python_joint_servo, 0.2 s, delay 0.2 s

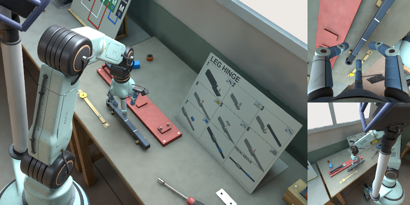R joints -39 6 123 -10 43 -146, 277 234 929, 1 0 -100, -98 -21 -1, 56, tips 0 -36 147, 31 18 147, -31 18 147. Torso joints 208. Base. Camera 2 -694 1996, 27 62 -74, 92 -39 1
arm.servo_j([-0.688, 0.098, 2.147, -0.172, 0.759, -2.553])
arm.gripper.move(0.056)
arm.move_thumb(0.000, -0.036, 0.147)
arm.move_index(0.031, 0.018, 0.147)
arm.move_middle(-0.031, 0.018, 0.147)
torso.move(0.208)
base.move(0.000, 0.000, 0.000)

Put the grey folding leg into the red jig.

arm.servo_j([-0.660, 0.086, 2.224, -0.182, 0.697, -2.566])
arm.move_index(0.032, 0.018, 0.147)
